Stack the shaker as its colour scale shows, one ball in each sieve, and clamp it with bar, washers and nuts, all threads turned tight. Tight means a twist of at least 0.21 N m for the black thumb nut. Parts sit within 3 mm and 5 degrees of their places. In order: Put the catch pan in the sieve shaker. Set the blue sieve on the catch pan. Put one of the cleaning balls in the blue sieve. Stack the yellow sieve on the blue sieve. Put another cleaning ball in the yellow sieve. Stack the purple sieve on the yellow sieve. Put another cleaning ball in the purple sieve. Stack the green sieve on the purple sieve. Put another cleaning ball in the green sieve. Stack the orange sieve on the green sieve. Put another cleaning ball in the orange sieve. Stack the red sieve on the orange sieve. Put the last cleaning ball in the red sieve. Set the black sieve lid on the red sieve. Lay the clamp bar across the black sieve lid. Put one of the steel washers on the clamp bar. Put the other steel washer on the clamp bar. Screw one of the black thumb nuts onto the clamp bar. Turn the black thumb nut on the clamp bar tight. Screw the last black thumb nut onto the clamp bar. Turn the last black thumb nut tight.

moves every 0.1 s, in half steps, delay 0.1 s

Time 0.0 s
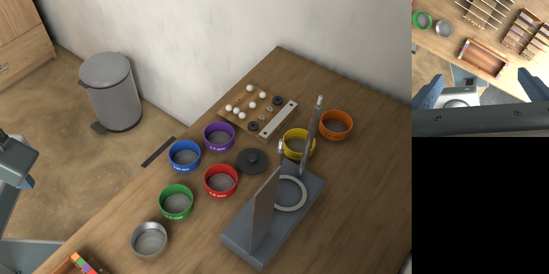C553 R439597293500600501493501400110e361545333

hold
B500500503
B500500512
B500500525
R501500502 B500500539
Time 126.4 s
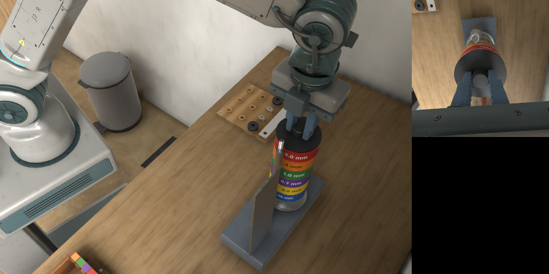C553 R531639358500600500577500436023e451565390

hold
hold
R500502500500500500513
hold
hold
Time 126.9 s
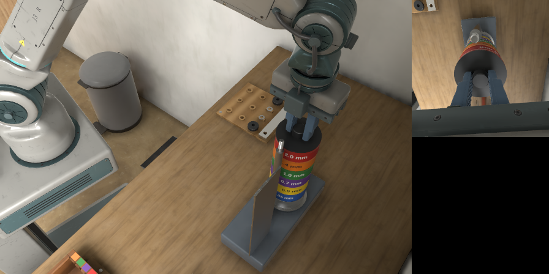C553 R531640358500600500577500436036e451565390

hold
hold
hold
R500480500
R497462502
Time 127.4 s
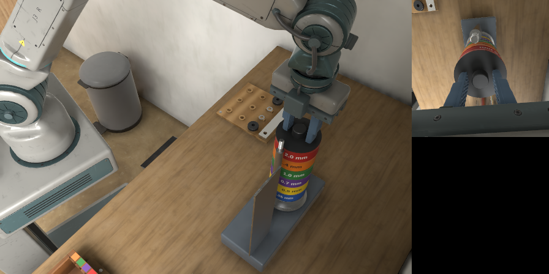C553 R531638358500600500577500436036e451564390

R484460512
R470472526500500500503
R454486548
R446504567
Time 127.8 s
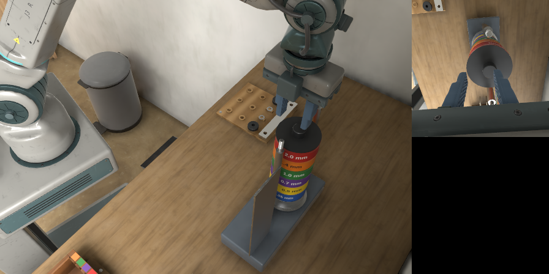C553 R525632363500600500577500436039e444559393

R461532578
R487556578
R511572577
R522576574
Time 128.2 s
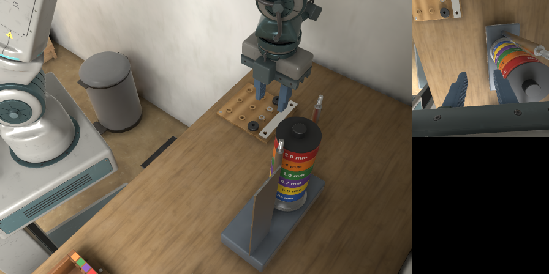C553 R521642379500600500577500436039e439557398

R525578572
R525578572
R524578570
R525578572
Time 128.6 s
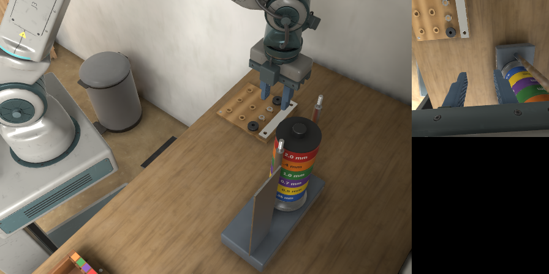C553 R526659394500600500577500436039e447563405

R525578572
R525578572e539544543
R524578570
R523578566
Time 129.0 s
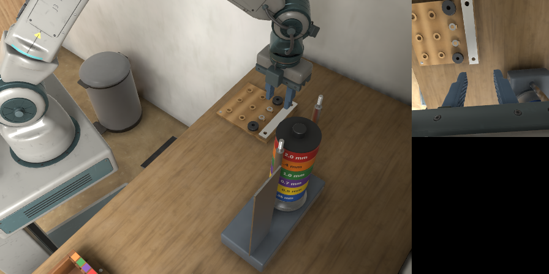C553 R531675409500600500577500436039e456572413

R519578554
R512574536
R506556521
R503536508
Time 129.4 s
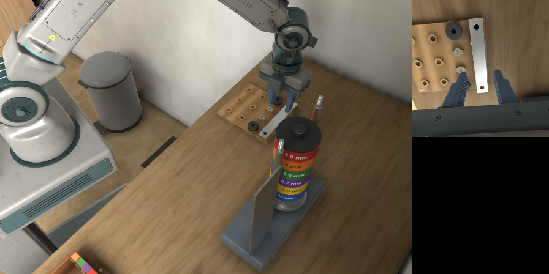C553 R534690418500600500577500436039e462581418

R501520502
R500514500
hold
hold
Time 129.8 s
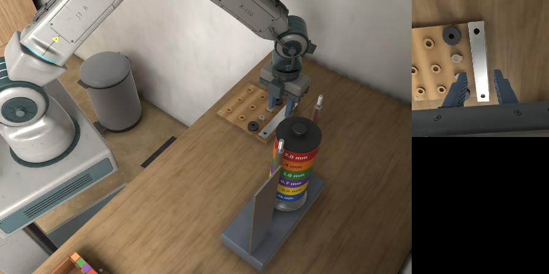C553 R534694418500600500577500436039e463583419

hold
hold
R500514500
R500528500
R500540500
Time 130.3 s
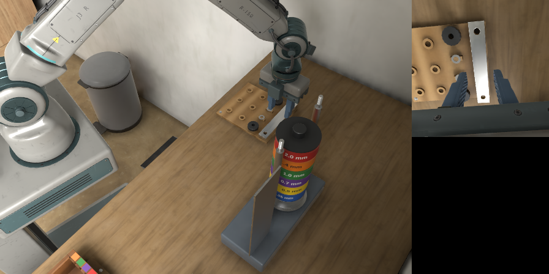C553 R534696418500600500577500436039e464584419

R500540500
R500530500
R500520500
hold
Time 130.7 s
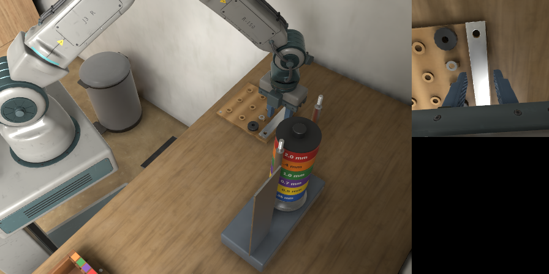C553 R534703418500600500577500436039e467588419

hold
hold
R500500500500500500475
hold
hold
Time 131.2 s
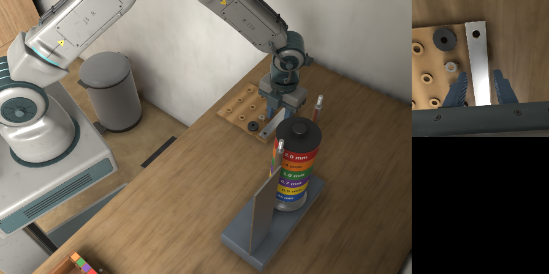C553 R534703418500600500577500436023e467588419

hold
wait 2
R500480500
R500456497
R496428488
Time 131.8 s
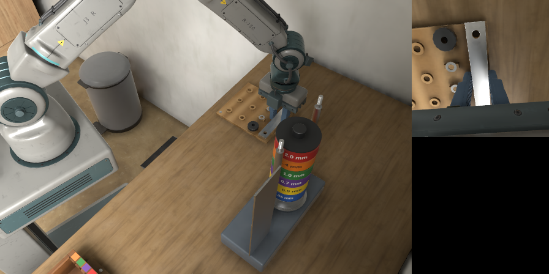C553 R534701418500600500577500436023e465586418

R493412475e466450488
R487404457e461446479
R483406445e461446472
R480410435
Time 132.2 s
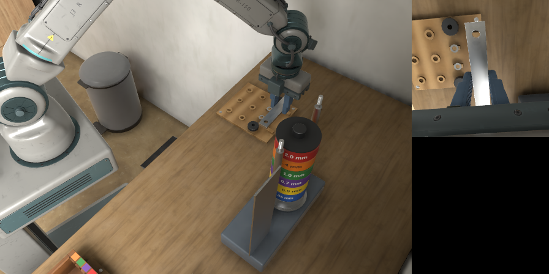C553 R532683412500600500577500436023e457575414

R482412433
R480414432
R480412435
R480412435
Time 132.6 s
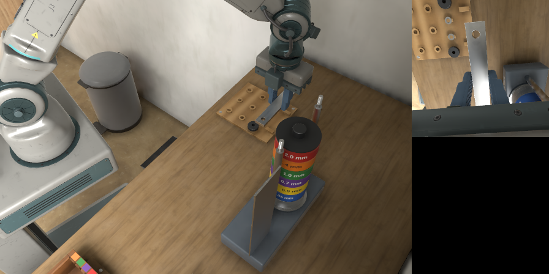C553 R528664398500600500577500436023e449565406

R481412436
R483412435
R480412435
R479414433
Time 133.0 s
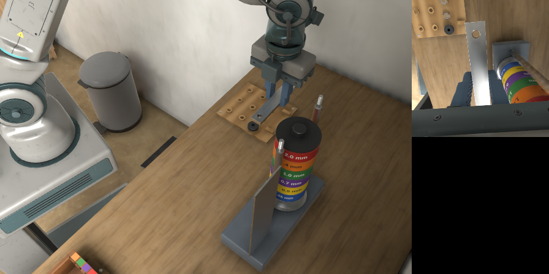C553 R524646384500600500577500436023e441558399

R482414433
R490420435
R502432433
R524460433
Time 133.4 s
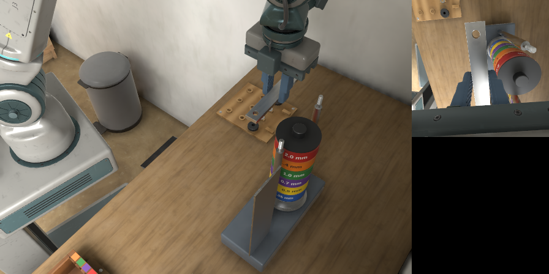C553 R521628370500600500577500436023e438556394

R543486441
R543500457
R530502474
R516502485
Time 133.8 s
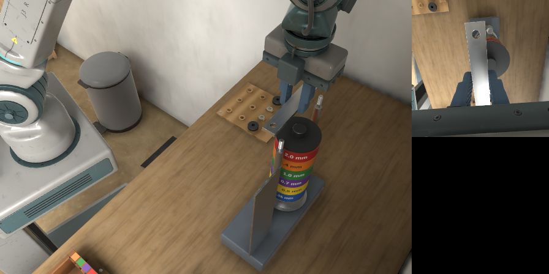C553 R529625359500600500577500436023e447562389

R511502491
hold
R502500499
hold
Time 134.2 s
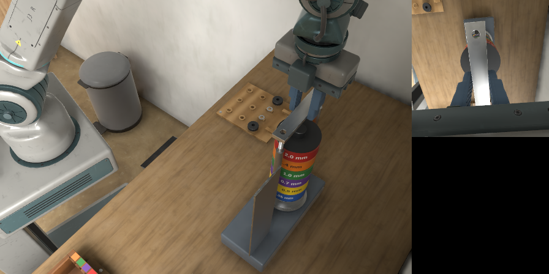C553 R531625357500600500577500436023e449563389

R500500500
hold
hold
R500510500
R501520502
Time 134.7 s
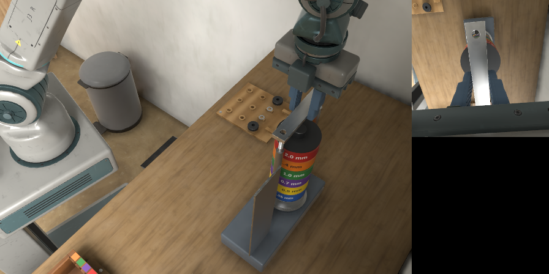C553 R531626357500600500577500436023e449563389

R501524502
R500522503
R500528500e506504511
R500534500e507506510
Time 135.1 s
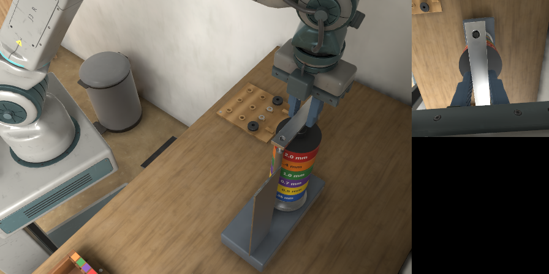C553 R531631358500600500577500436023e450563390

R500530500
R499520498500502500500
hold
R500518500
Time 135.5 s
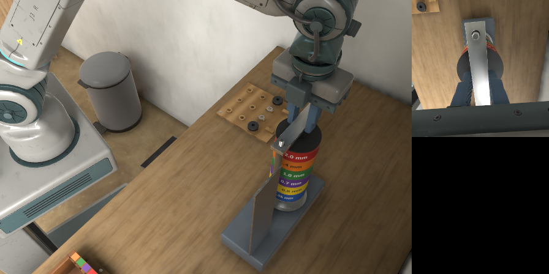C553 R531634358501600500577499436023e450564390

hold
hold
R497508500
R497500500
R497498500
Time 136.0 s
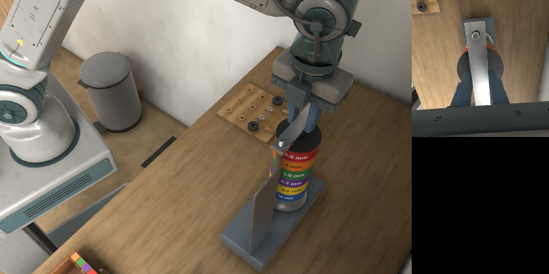C553 R531634358501600500576500436023e450564390

R499498498
R500504500
R500510500
R500512500
